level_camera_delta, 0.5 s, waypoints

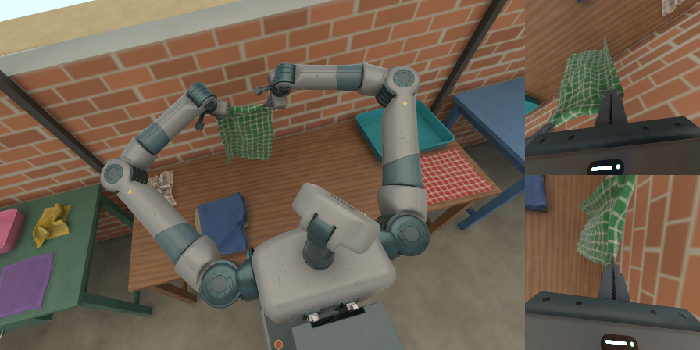R -49 699 834, -26 82 52, -9 -55 83, 2. L -263 699 785, -4 82 56, -98 -15 15, 3. Base. Camera 1198, -9 83 56, 99 11 0

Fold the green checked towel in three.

R501500499500500500498 L501499499500500500497 B513365499
